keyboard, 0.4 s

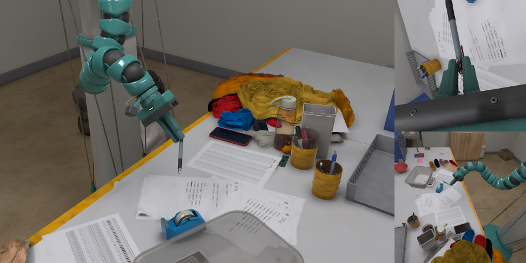R -44 628 1062, 60 74 -31, -72 66 20, 9. Camera 1586, 1 50 87, 100 -2 0

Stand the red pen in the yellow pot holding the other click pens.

> d100 r29 w6 i18 e19 l14 x9
